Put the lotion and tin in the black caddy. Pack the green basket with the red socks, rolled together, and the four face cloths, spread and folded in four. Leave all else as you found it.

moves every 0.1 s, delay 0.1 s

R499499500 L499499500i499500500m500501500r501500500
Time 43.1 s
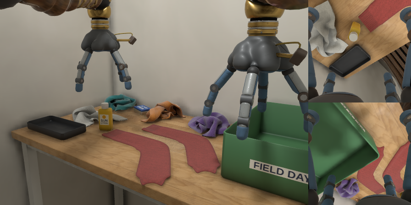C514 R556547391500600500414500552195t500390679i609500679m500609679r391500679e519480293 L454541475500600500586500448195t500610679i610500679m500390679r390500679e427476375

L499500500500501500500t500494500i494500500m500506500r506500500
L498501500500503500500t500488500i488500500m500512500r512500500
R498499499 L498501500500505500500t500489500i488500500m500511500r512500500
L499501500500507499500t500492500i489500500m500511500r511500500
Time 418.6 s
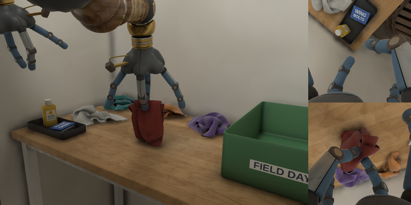C514 R492553447503598520512479597008t500488680i612500678m500515678r387500678e472482330 L397523459514597522575504434040t500530679i646500658m500470679r356500660e342464350

Rt500505497m500494499r505500501
Ri495500501r504500501
Ri496500500m500492497r504500501
Ri496500500r504500500
Ri496500500r504500500
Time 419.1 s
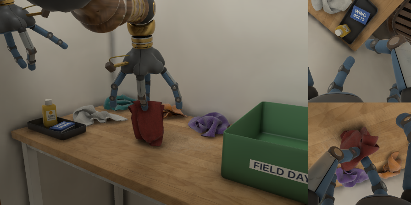C514 R492553447503598520512479597007t500488680i601500681m500514680r397500681e472482330 L397523459514597522575504434040t500530679i646500658m500470679r356500660e342464350

Ri495500500r504500500
Ri495500500r505500500
Ri495500500r505500500
Ri495500500r505500500
R501498499i495500500r505500500
R502495498500501500500i495500500r505500500
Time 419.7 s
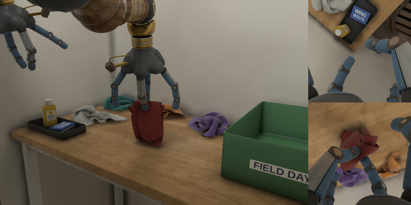C514 R492553447503598520512479597007t500488680i592500681m500514680r406500681e472482330 L397523459514597522575504434040t500530679i646500658m500470679r356500660e342464350

R504492496i495500500r505500500
R506488495500501500500i496500499r505500500
R508485494500502500500i496500499r505500499
R510482494500502499500i496500499r504500499
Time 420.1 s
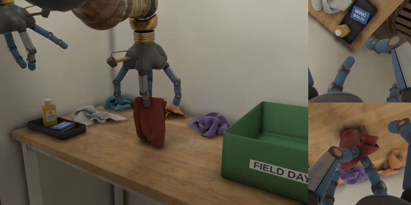C514 R494549446503598520513479597007t500488680i586500680m500514680r412500681e471482329 L397523459514597522575504434040t500530679i646500658m500470679r356500660e342464350

R510481493499502499500i495500499r504500499
R511481493r505500499
R511481493500502500500
R511482492500502499500
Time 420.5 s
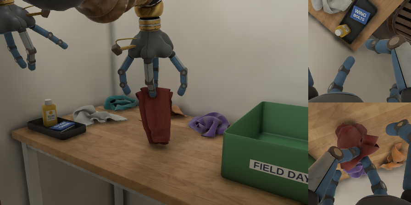C514 R499540443505598520516480597007t500488680i581500679m500514680r419500679e471481329 L397523459514597522575504434040t500530679i646500658m500470679r356500660e342464350

R512483492500502499500
R514484491500502500500
R514485491499502500500
R514486491499503500500
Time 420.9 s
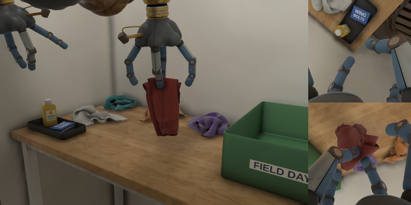C514 R504534440506598520519479596007t500488680i580500679m500514680r420500679e470481327 L397523459514597522575504434040t500530679i646500658m500470679r356500660e342464350

R516487491
R516488490500502499500 L500499499
R516488490500502499500
R517488489499502500500
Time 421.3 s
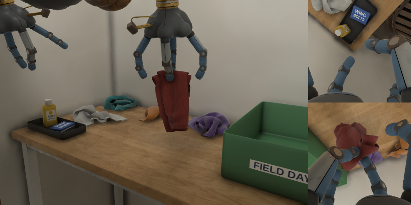C514 R512527436507598520522479595007t500488680i580500679m500514680r420500679e470481327 L397523459514597522575504434040t500530679i646500658m500470679r356500660e342464350

R518488489500503500500
R518490490500503500500
R518490490
R518491490500502500500
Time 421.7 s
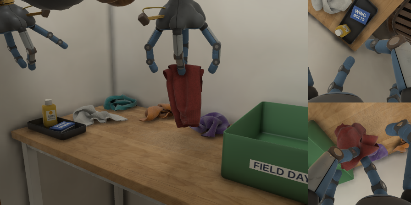C514 R520522431507598519526480594007t500488680i580500679m500514680r420500679e470481328 L397523459514597522575504434040t500530679i646500658m500470679r356500660e342464350

R518492489500503500500
R518493489
R518494489500502499500
R519495489500503499500
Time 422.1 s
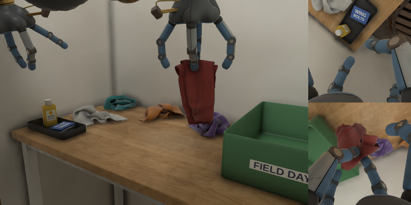C514 R528519427508598519528479594007t500488680i580500679m501514680r420500679e471482329 L397523459514597522575504434040t500530679i646500658m500470679r356500660e342464350

R519497489499502500500
R520498489499502500500
R520499489500502500500
R520499488500503500500
